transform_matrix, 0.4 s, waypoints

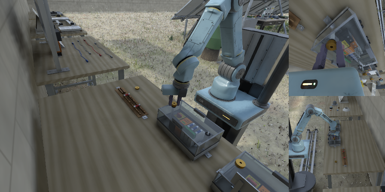R 509 42 112, 0 0 -100, -89 45 0, 25. Base. Camera 954 437 524, -46 -69 -56, -85 53 5
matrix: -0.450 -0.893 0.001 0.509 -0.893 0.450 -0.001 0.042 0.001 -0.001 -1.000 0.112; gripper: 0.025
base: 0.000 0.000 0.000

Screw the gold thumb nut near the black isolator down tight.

matrix: -0.825 -0.565 0.000 0.513 -0.565 0.825 -0.001 0.046 0.000 -0.001 -1.000 0.112; gripper: 0.015
